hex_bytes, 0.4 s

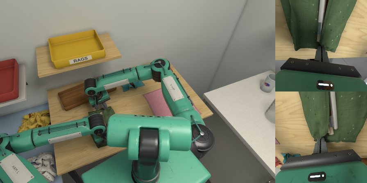R -193 891 673, 22 97 10, -89 24 -38, 3. L -131 900 451, 23 97 9, 89 -24 38, 2. Base. Camera 921, 0 74 67, 100 -1 0

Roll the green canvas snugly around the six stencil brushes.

8068167A2800800800F528007EE79B800800800F5A800800800
